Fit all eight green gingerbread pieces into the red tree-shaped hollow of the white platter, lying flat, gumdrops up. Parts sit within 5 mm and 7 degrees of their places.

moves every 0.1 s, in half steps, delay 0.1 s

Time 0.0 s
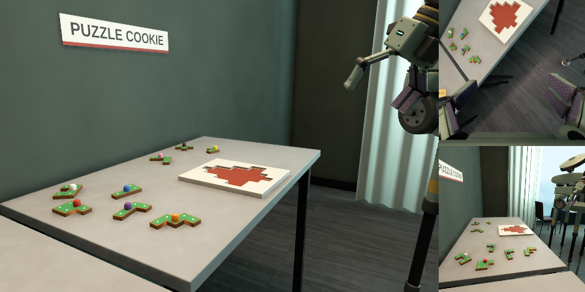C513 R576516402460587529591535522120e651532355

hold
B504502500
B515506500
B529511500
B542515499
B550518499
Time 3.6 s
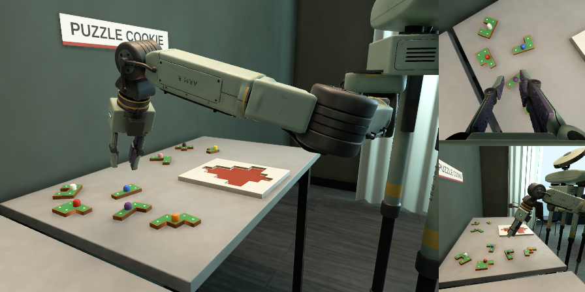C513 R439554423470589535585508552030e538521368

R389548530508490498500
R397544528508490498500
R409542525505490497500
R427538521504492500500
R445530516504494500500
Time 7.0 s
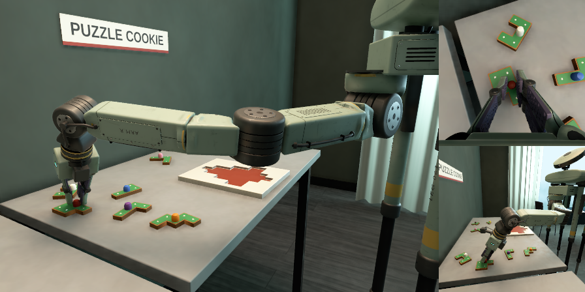C513 R410577429470587539580500561017e518532391

R501474502
R512458505500494500500
R529448512499486498500
R553448519499476498500
R575456530500468500500
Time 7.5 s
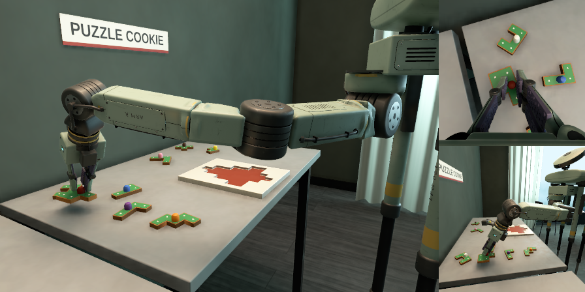C513 R415568431467587536574500567017e520527387

R590468538500462500500
R600478544502456499500
R607486548502454499500e552462457
R608492545501454497500
R608496547501452497500
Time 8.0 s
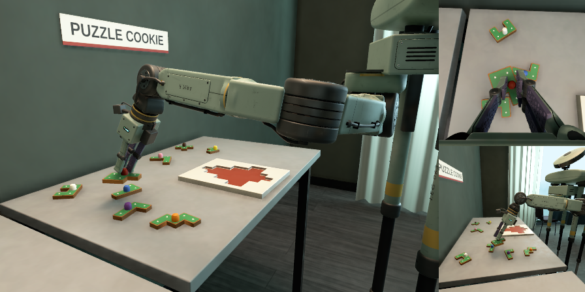C513 R444560444454587519539501592017e538515370

R606500546501452497500
R606502546501454497500
R606500546499452498500
R607500548499452498500
R607500548499452498500
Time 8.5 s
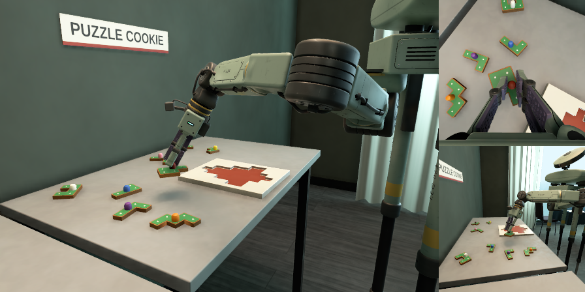C513 R471560455450587500499500600017e539504371

R603504545499452498500
R606508546499452498500
R600510544499454498500
R593512543500458500500
R578516536500464500500
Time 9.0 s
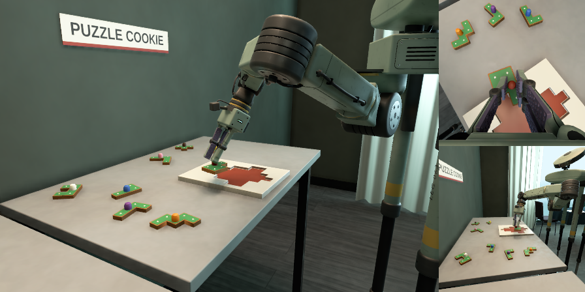C513 R502563468456587477453499588017e525493393

R560516527499472498500
R543516520501480497500
R524516512501488497500
R512512505499494498500
R504508503
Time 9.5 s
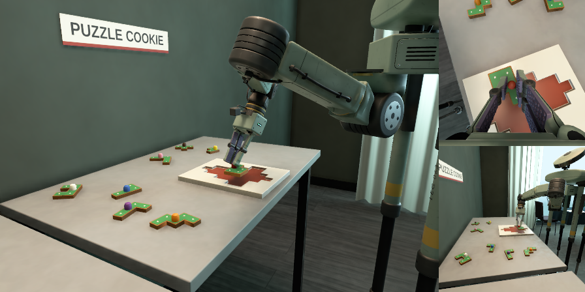C513 R512567472461587470439500579017e518492405

R501504502
R501502502
hold
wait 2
R500502500
R500506500
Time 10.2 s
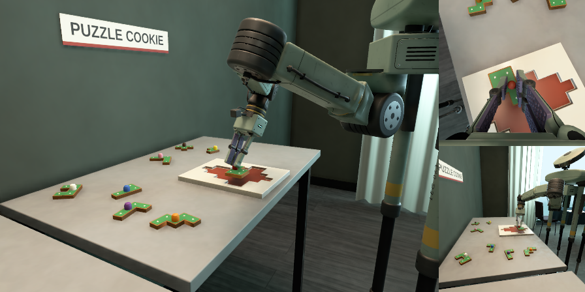C513 R512568473461587470439500579017e518492405

R500510500
R500512500501500502500
R500512500
R500510500
R500510500
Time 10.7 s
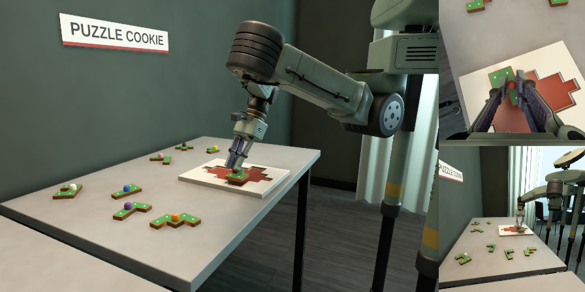C513 R512571473460587470439500579017e517494406

R500510500
R500510500
R500508500
R500504500
R500506500
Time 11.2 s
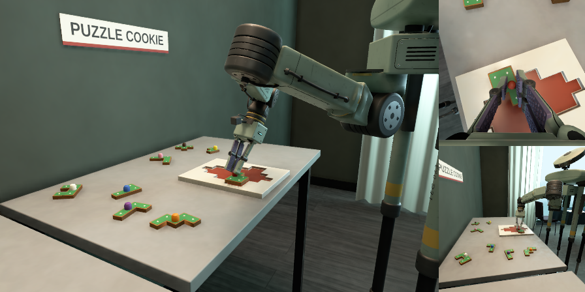C513 R512573472460587470439500579017e517495406

R499508498
R499510498
R499508498
hold
hold
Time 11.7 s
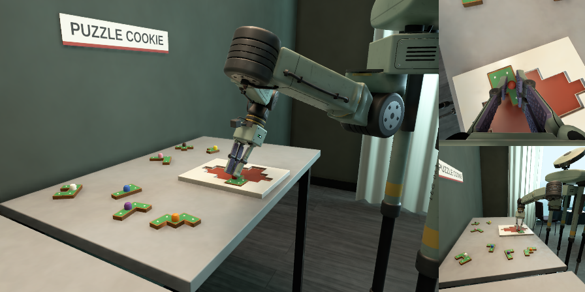C513 R512575472460587470439500579017e516496406

R500500500500500500513
hold
hold
hold
hold
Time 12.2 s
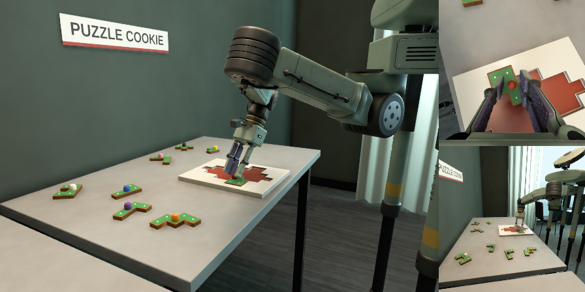C513 R512575472461587470439500579030e516496406

R497490499
R497476499
R483464498500504500500
R461458496500510500500
R434460490500516500500e524498456
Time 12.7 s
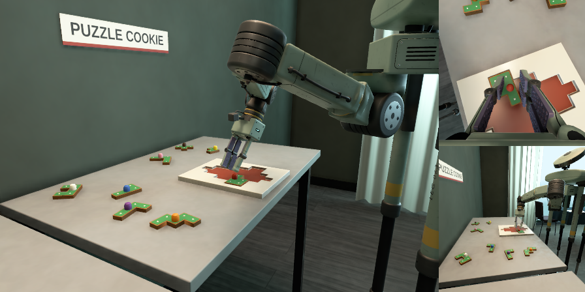C513 R508568472460587472442500582030e519493402

R411466486500522500500
R395474486500526500500
R386482486500528500500
R379490485501530502500
R375496482501532502500
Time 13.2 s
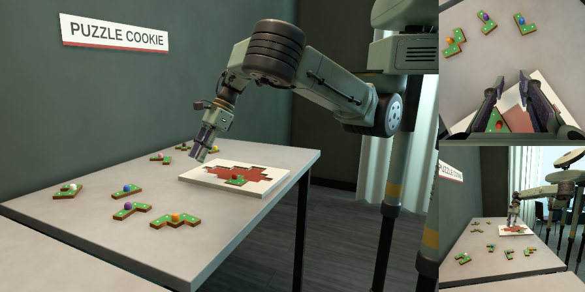C513 R479562468455587482463500593030e524496391

R378498483501532502500
R376500484501532502500
R376500484499532503500
R376502484499530503500
R379502485501530502500
